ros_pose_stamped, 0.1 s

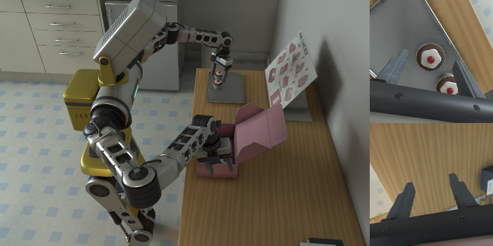R 425 -204 233, 31 0 -95, 95 1 31, 57. L 411 551 77, -13 -12 -98, -67 74 0, 74. Base. Camera 377 -956 1140, -7 73 -68, 100 9 -1
right_pose: {position: {x: 0.4253, y: -0.2036, z: 0.2328}, orientation: {x: 0.694, y: 0.703, z: 0.110, w: 0.108}}
right_gripper: {position: 0.0566}
left_pose: {position: {x: 0.4112, y: 0.5510, z: 0.0766}, orientation: {x: 0.359, y: -0.929, z: 0.032, w: 0.081}}
left_gripper: {position: 0.0738}
base: {forward: 0.0000, left: 0.0000, turn_left: 0.000}

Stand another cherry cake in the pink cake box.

right_pose: {position: {x: 0.4253, y: -0.2037, z: 0.2328}, orientation: {x: 0.694, y: 0.703, z: 0.111, w: 0.108}}
left_pose: {position: {x: 0.4113, y: 0.5520, z: 0.0464}, orientation: {x: 0.359, y: -0.929, z: 0.032, w: 0.080}}
